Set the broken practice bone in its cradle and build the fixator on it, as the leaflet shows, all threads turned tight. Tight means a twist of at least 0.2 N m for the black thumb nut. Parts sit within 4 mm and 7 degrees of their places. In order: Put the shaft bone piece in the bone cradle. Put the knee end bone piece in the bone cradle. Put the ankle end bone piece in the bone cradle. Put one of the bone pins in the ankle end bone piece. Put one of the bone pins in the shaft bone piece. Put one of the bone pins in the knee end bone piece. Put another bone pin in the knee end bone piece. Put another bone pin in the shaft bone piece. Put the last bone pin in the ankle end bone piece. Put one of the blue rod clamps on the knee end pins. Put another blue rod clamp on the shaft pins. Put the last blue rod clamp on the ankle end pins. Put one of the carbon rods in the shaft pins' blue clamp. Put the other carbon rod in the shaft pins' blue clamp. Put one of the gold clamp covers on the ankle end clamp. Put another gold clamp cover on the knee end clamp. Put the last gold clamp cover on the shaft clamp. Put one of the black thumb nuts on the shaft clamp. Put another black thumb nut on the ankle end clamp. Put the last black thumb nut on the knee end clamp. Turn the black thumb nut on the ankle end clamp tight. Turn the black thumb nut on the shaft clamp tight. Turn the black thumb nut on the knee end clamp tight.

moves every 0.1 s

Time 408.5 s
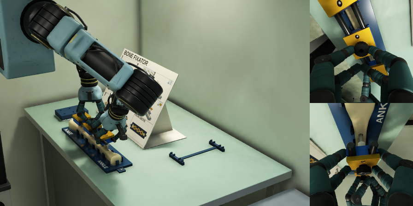C522 R460683618466581548415495447049t518469631i519534631m481529631r481471630e492608523 L445677634500600492600500500020t519518630i519482631m481493626r481505626e396612696

Rt500505499i500488498m500498500r500506499 L489500503500574500500t500491497i500514495m500500501r500500501
Rr500505499 L490500505500574500500t500492498i500513496m500498501r500501501
Rt500504500i500491499m500499500r500503500 L492500508500573500500t500493498i500511497m500497501r500503501
Rt500502500i500492499m500501500r500501500 L494499509500573500500t500494498i500510497m500496501r500503501
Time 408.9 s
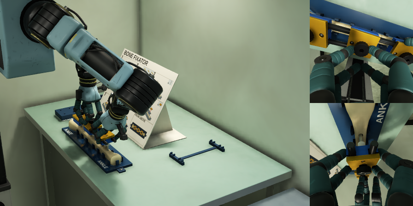C522 R460683618465581548415495447048t518469631i519533631m481528631r481472630e492608523 L442677636494600495566500425020t519519631i519482631m481491628r481507628e401605699

Ri500493499m500502500 L496500510500574500500t500494498i500508498m500496501r500504501
Ri500494499r500501500 L498500511500574501500t500495498i500507498m500496501r500504501
Rm500502500r500500499 L500500511500574501500i500508498m500498501r500502501
L502500510500574501500t500493498i500510497m500501500r500499500
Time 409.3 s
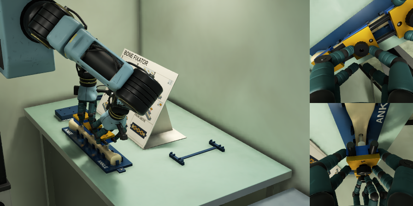C522 R460683618465581548415495447049t518469631i519534631m481529630r481471631e492608523 L441677640492600501487500401021t519519631i519482631m481487629r481511629e406599700

Ri500493499r500501500 L504500509500574500500t500490497i500514495m500505498r500495498
Rt500503499i500490498m500500501r500503500 L506500508500574500500t500489497i500515495m500507497r500494497
Rt500504499m500499500 L508500507500574500500t500490497m500505498
L509500505500573501500t500492498i500513496m500501500r500499500
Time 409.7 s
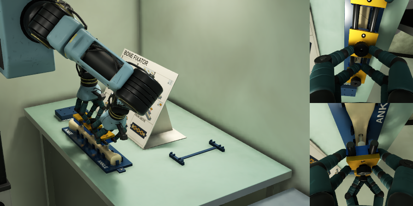C522 R460683618465581548415495447048t518469631i519533631m481529631r481472630e492608523 L444677643496600507417500445020t519518631i519482631m481492627r481506627e411593700

Ri500491499 L510500503500573501500t499493498i500511497m500498501r500502501
L510500501500574501500t499494498i501510497m500496501r500503501
L510500499500574500500i501508498m500495502r500504502
L510500497500573500500t500495499i501507499m500495502r500505502
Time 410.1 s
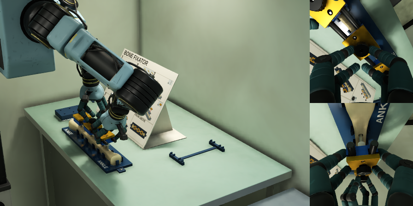C522 R460683618465581548415495447048t518469631i519533631m481529630r481472630e492608523 L447677643502600508404500526021t518519631i519482631m481489628r481509628e415587699

L508500495500565500500i501507498m500497501r500503501
L506500495500555500500t500494498i501509497m500499500r500501500
L503500496500536500500t500494498i500508498
L501500498
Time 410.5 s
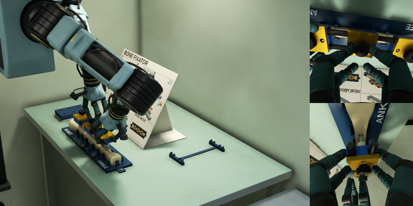C522 R460683618465581548415495447048t518469631i519533631m481529630r481472630e492608523 L450677642506600505440500580021t518519631i519482631m481487629r481511629e419581697

hold
Li500509497m500501500r500499500
Lt500493498
hold
Lt500497499i500505499
L499499500t499500500i500499500m500499500r500501500
Lt500502500i500498500m500497500r500503500
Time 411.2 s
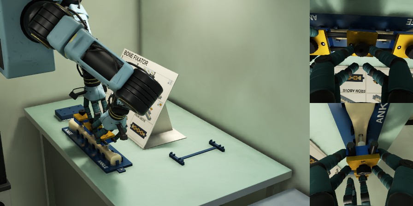C522 R460683618465581548415495447048t518469631i519533631m481529630r481472630e492608523 L450677642507600505445500583022t518519631i519481631m481487629r481510629e419581697

Lt500504500i500496500m500495500r500505500
L499499500500493500500t500506500i500494500m500492501r500510501
L497499502500481500500t500505500i500495500m500492502r500510502
L495499503500464500500t500502500i500497500m500493502r500509502
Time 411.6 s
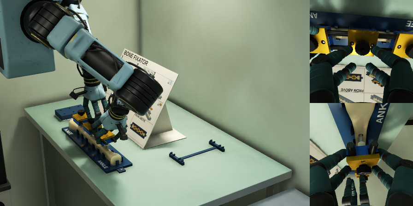C522 R460683618465581548415495447048t518469631i519533631m481529630r481472630e492608523 L450677642506600505439500579033t518525631i519476631m481481630r481518630e419581697

L493499505500448500500
L491499504501437500500m500497501
Rr500504499 L489499504501431500500
L488499501500429500500r500502500
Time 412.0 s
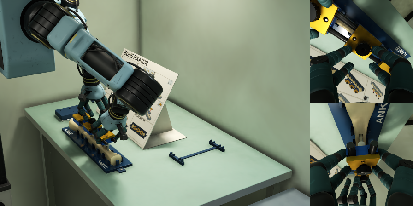C522 R460683618465581548415495447048t518469631i519533631m481529630r481472630e492608523 L448677643501600508403499525034t518525631i519475631m481476631r481523631e415586699

L488499499500428500500m500499500
L488500497500429500500r500501500e488515503
L489500495500429500500e488516502
L490500493500429500500
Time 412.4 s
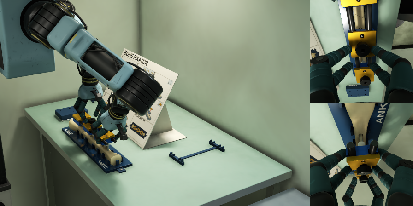C522 R460683618465581548415495447048t518469631i519533631m481529630r481472630e492608523 L444677643495600506416499446034t518525631i519475631m481476631r481525631e411592700

L492499492500428500500
L494500491501428500500
L496500490501428500500
L498500489501429500500
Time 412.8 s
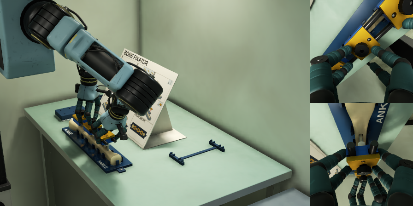C522 R460683618465581548415495447048t518469631i519533631m481529630r481472630e492608523 L442676640491600501483499401034t518525631i519475631m481476631r481525631e406598700

L501500489500429500500
L503500490500429499500
L504500491500428499500
L506500492500428500500
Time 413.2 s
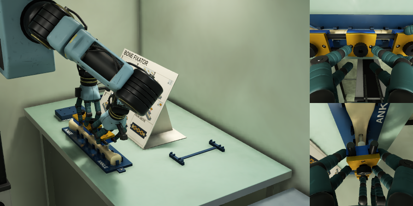C522 R460683618465581548415495447048t518469631i519533631m481529630r481472630e492608523 L443676636494600495561500421034t518525631i519475631m481475631r481525631e402605699

L507500493500428500500
L509500495500428500500
L509500498500428500500e489514493
L509499500500428500500
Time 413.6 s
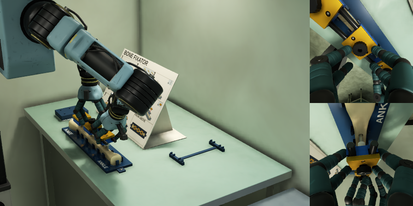C522 R460683618465581548415495447048t518469631i519533631m481529630r481472630e492608523 L446677634499600492600500492034t518525631i519475631m481475631r481525631e397611697

L509499502500429500500
L508500504500429500500
L508500506500429500500
L506500508501428500500
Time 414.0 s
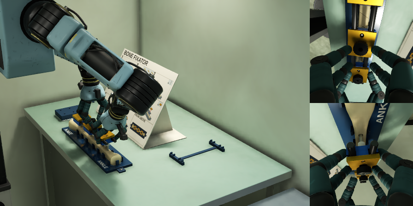C522 R460683618465581548415495447048t518469631i519533631m481529630r481472630e492608523 L449676636505600494574500568034t518525631i519475631m481475631r481525631e393616694

L504500509501428500500
L502501509501428500500
L500501510500428499500
L498501509500433499500
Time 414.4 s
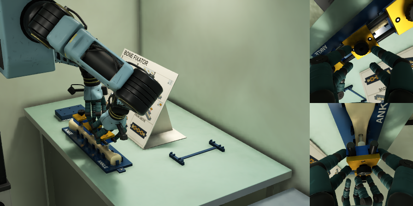C522 R460683618465581548415495447048t518469631i519533631m481529630r481472630e492608523 L451677639508600500499500600034t518525631i519475631m481475631r481525631e389622689

L496501509501441499500e490513488
L496501506501456500500
L497501503500474500500
L499500501
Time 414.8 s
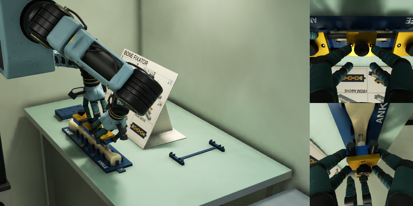C522 R460683618465581548415495447048t518469631i519533631m481529630r481472630e492608523 L450677642506600505445499584034t518525631i519475631m481475631r481525631e386626685

L499500500500497500500
hold
hold
Lt500494500i500506500m500505500r500495500
hold
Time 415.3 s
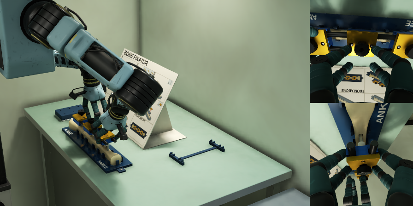C522 R460683618465581548415495447048t518469631i519533631m481529630r481472630e492608523 L450677642506600505443499582032t518524631i519476631m481476631r481524631e386626685

Lt500494500m500505500
Lt500496500i500504500m500505500r500495500
Lt500494498i500509497m500508497r500493498
Lt500488495i500519493m500517493r500483494
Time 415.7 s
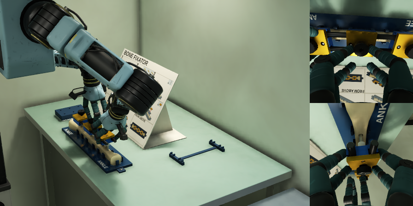C522 R460683618465581548415495447048t518469631i519533631m481529630r481472630e492608523 L450677642506600505443499582022t518519632i519480632m481483631r481518631e386626685

Lt500485494i500523490m500520491r500481492
Lt500488495i500519492m500512495r500488495
L499499499500502500500t500489496i500518493m500504499r500496498
L499499498500513500500t500491497i500515495m500500501r500500501
